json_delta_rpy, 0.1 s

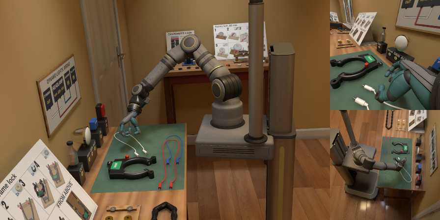R 457 127 73, -37 44 -82, 77 64 0, 13, tips 14 22 90, 14 58 92, 5 37 63. Base. Camera -68 1509 738, 24 -90 -35, -97 -23 -8

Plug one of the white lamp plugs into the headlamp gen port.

{"arm": {"position": {"x": -1.0, "y": 1.9, "z": -5.6}, "grip": 0.19, "index": {"index_x": 0.2, "index_y": -1.9, "index_z": 0.5}, "middle": {"middle_x": 0.3, "middle_y": 0.3, "middle_z": -1.4}}}
